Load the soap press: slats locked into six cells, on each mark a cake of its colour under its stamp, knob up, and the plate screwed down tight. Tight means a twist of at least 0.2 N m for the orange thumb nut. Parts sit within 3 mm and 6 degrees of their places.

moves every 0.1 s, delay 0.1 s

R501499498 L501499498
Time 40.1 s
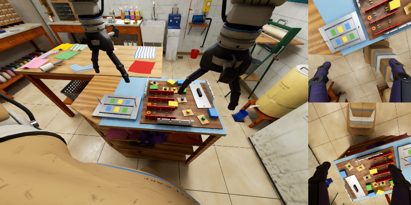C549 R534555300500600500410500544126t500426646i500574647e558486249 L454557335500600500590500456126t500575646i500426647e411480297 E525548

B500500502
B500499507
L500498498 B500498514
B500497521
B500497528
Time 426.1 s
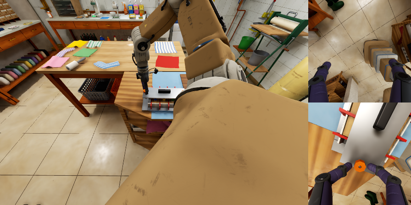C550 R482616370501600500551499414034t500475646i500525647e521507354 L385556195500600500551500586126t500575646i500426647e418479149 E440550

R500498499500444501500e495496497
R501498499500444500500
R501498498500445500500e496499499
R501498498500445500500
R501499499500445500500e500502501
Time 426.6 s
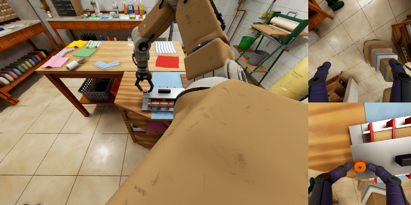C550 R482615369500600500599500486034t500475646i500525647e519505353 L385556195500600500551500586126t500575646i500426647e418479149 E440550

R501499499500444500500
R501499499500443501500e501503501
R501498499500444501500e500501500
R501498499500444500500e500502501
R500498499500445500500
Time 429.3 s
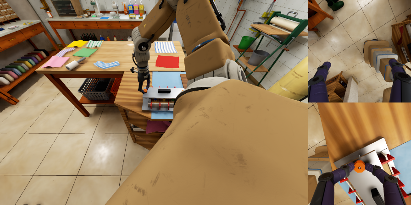C550 R482615370501600500558500581019t500482645i500518646e519505353 L385556195500600500551500586126t500575646i500426647e418479149 E440550

R500498499500537500500e506508505
R500498499501537500500
R500498499501537500500
R500498498500537500500
R500497498500537500500
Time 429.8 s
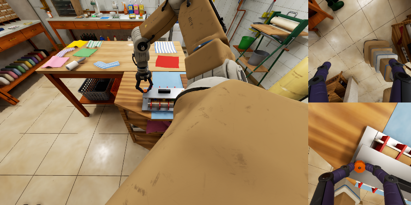C550 R482616370501600500596500528019t500482645i500518646e522509355 L385556195500600500551500586126t500575646i500426647e418479149 E440550

R500497499500537500500
R500498499500538500500
R500498498501537500500
R500497498501537500500
R500498498500537500500
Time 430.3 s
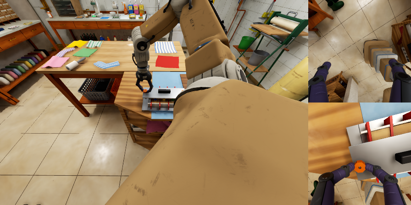C550 R482616370500600500590500457019t500482645i500518646e524511356 L385556195500600500551500586126t500575646i500426647e418479149 E440550

R500498499500538500500
R500497498500538500500
R500497498500536500500
R500498499500528500500
R500498499500519500500
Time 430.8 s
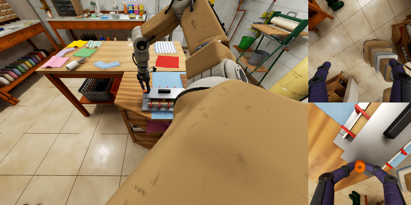C550 R482616369501600499550499413019t500482645i500518646e526513357 L385556195500600500551500586126t500575646i500426647e418479149 E440550

R500497499501514500500
R500498499501513500500
R500498499500513501500
R501498499500500500500
hold
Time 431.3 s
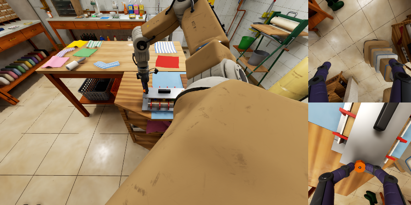C550 R482616370500600500532500405019t500482645i500518646e526514358 L385556195500600500551500586126t500575646i500426647e418479149 E440550

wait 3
Rt500522490i500468483
Rt500511496i500483494
Rt500499500i500500501
Rt500498500i500502500
Rt500496500i500504500
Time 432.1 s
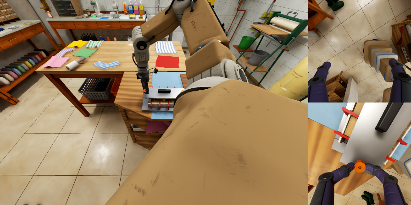C550 R482615370501600500537500407022t500481646i500520647e526514357 L385556195500600500551500586126t500575646i500426647e418479149 E440550

Rt500493500i500507499
Rt500493500i500507499
Rt500496500i500504499
Ri500501500
R500495498
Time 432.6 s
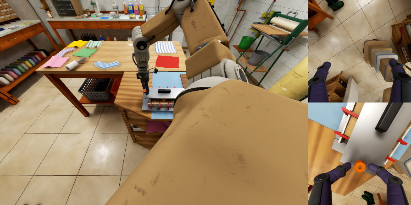C550 R482615370501600500537500407037t500473646i500527646e526514357 L385556195500600500551500586126t500575646i500426647e418479149 E440550

R500489498
R506481498500501500500
R516475498500502500500
R530475498500504500500
R543482498500505500500
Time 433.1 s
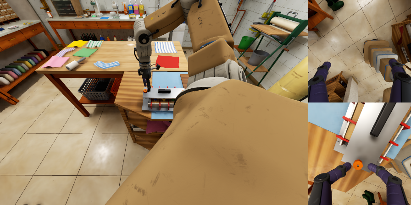C550 R487608369500600500535500406036t500473646i500526647e531511357 L385556195500600500551500586126t500575646i500426647e418479149 E440550

R550489498500506500500
R551494498500507499500e549512493
R549497497500507499500e542505488
R547498496500506499500e535493483
R549498496500506499500e532482478
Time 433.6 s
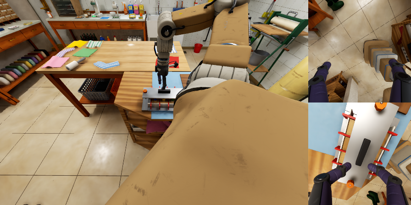C550 R510604368499600500525500403036t500473646i500526647e556516353 L385556195500600500551500586126t500575646i500426647e418479149 E440550

R553498496500507499500e529476473
R555498496500507499500
R554499496500507499500
R549499496500506499500
R536499497500505500500
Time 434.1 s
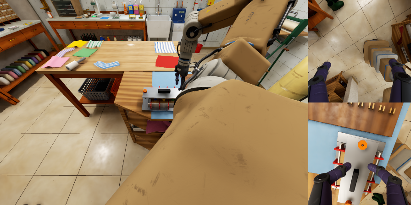C550 R536604367500600500513500401036t500473646i500526647e571505339 L385556195500600500551500586126t500575646i500426647e418479149 E440550

R523498498
R511498498
R504498498500501499500
hold
hold
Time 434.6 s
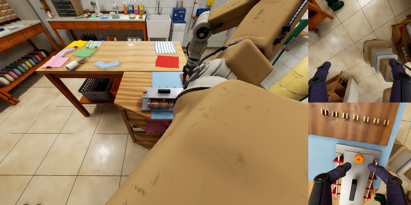C550 R544604367500600500509500400036t500473646i500526647e576502333 L385556195500600500551500586126t500575646i500426647e417479149 E440550

R500505499
R500511500500499500500
R500519501
R499522500
R500519499
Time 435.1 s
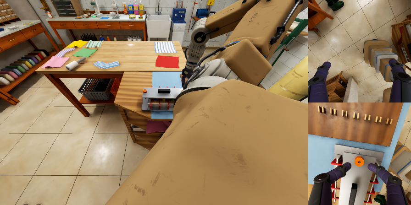C550 R544610367500600500510500400036t500473646i500526647e575505336 L385556195500600500551500586126t500575646i500426647e418479149 E440550

R500513499
hold
hold
hold
Rt500504500i500495500
hold
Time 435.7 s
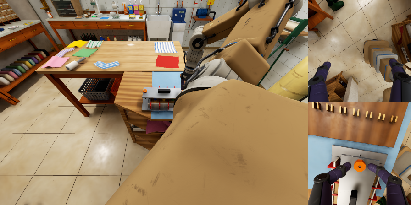C550 R544615367500600500510500400036t500473646i500526647e574509339 L385556195500600500551500586126t500575646i500426647e418479149 E440550

Rt500504500i500495500
Rt500504500i500495500
Rt500504500i500495500
Rt500504500i500499500
Rt500502500
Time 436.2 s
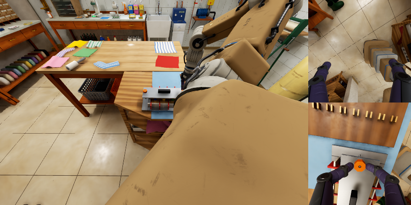C550 R544615367500600500510500400025t500479646i500520647e574509338 L385556195500600500551500586126t500575646i500426647e418479149 E440550

Rt500508497i500487495
Rt500516493i500473488
Rt500522490i500464482
R500499499501505500500i500466483
R500499499501515500500
R500498499500525500500
R501498499500533500500t500522490
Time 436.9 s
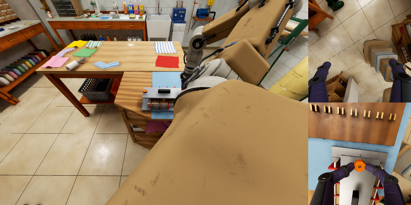C550 R544615367500600501501501400020t500482645i500518646e575509339 L385556195500600500551500586126t500575646i500426647e418479149 E440550

R502499499500537500500
R502498498500539500500
R502498498500539500500
R502499498500539500500
R502498497500539500500
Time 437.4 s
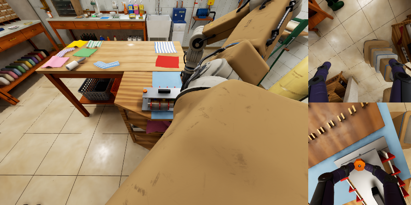C550 R544615368500600501442500419019t500482645i500517646e576510338 L385556195500600500551500586126t500575646i500426647e418479149 E440550

R502498497499540499500
R502499497499534499500
R501498497500524500500
R501498497500517500500
R500499498500514500500
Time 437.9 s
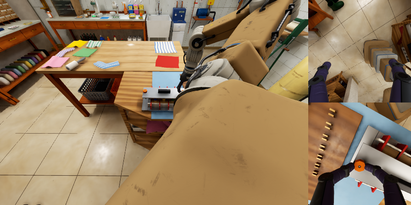C550 R544615367500600500406501465019t500481645i500518646e576512338 L385556195500600500551500586126t500575646i500426647e418479149 E440550

R500498498500513500500
R500498498500513500500
R500498498500513500500
R500498498500514500500
R500498498500513500500
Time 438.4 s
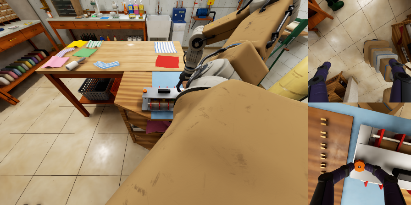C550 R544615367501600500401501488019t500481645i500517646e576512338 L385556195500600500551500586126t500575646i500426647e417479149 E440550

R500498498500513500500
R500498498500514500500
R500498498500514500500
R500498498500514500500
R500498498501513500500
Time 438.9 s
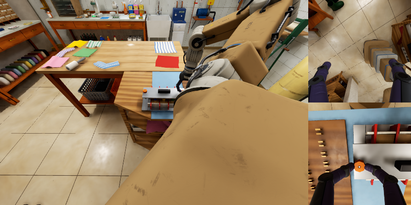C550 R544615367501600500401501511019t500481645i500518646e577513338 L385556195500600500551500586126t500575646i500426647e417479149 E440550

R500498498501513500500
R500498499500513500500
R500498499500514501500
R500498499500514501500e503505500
R500498498500514500500
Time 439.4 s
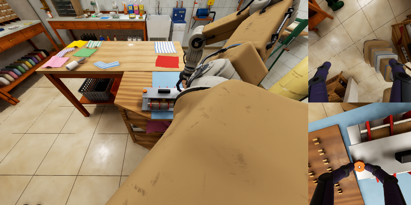C550 R544615367501600500405501533020t500481645i500518646e577513338 L385556195500600500551500586126t500575646i500426647e417479149 E440550

R500499499500495500500
hold
R500498499
hold
hold
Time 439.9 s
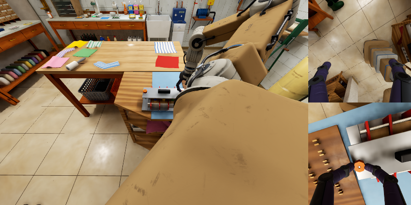C550 R544615367500600500405500532019t500481645i500517646e578514338 L385556195500600500551500586126t500575646i500426647e417480149 E440550

Rt500512496i500483494
Rt500499500i500499500
Rt500498500i500502500
Rt500496500i500504500
Rt500490500i500511500
R501499498t500489500i500512500
Rt500493500i500509500
Ri500504500
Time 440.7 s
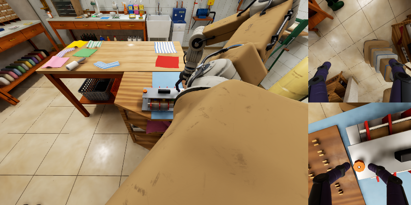C550 R544616367500600500406500533042t500469646i500528646e578514338 L385556195500600500551500586126t500575646i500426647e417479149 E440550

hold
hold
R501495499
R501489499
R500479498e499488494
R500468498
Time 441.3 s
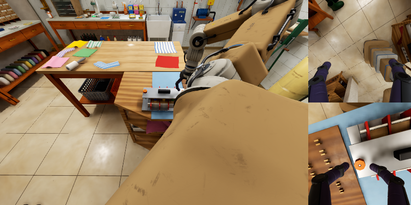C550 R544613367500600500406500533045t500469646i500530646e578513337 L385556195500600500551500586126t500575646i500426647e417479149 E440550

R500460497
R500457496
R499456494
R499456492
R499462491
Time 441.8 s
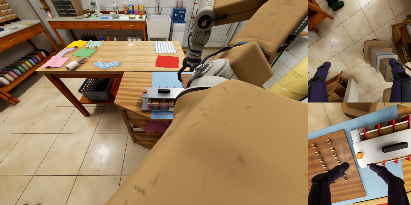C550 R544592366500600500406500533045t500469646i500530646e579503330 L385556195500600500551500586126t500575646i500426647e417479149 E440550

R500473493
R500484495
hold
hold
R500499499
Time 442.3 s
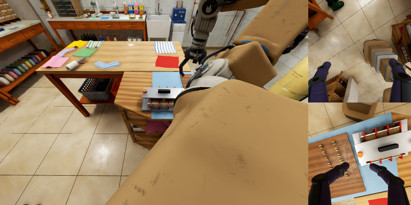C550 R544583364500600500406500533045t500469646i500530646e579497325 L385556195500600500551500586126t500575646i500426647e417479149 E440550

hold
hold
hold
hold
hold
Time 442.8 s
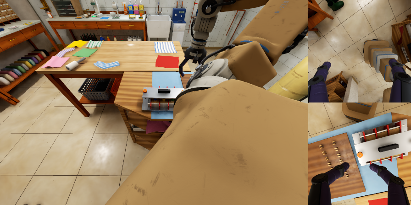C550 R544583364500600500406500533045t500469646i500530646e579497325 L385556195500600500551500586126t500575646i500426647e417479149 E440550

hold
hold
hold
hold
hold
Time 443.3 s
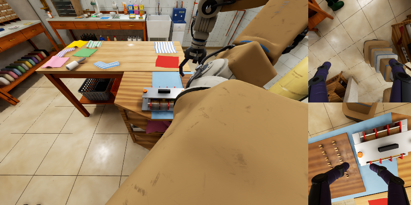C550 R544583364500600500406500533045t500469646i500530646e579497325 L385556195500600500551500586126t500575646i500426647e417479149 E440550

done
